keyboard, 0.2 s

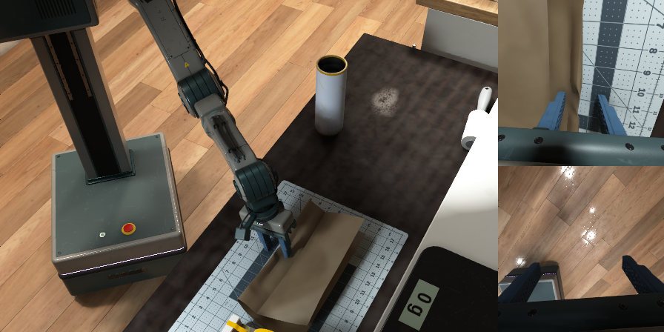R -908 1013 594, 0 100 0, -98 0 -22, 110. L -9 1119 743, 19 97 -12, -82 22 53, 41. Camera 1141, -5 75 66, 100 6 0

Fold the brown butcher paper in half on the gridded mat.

L> a2 f2 w1 i3 j4 z3
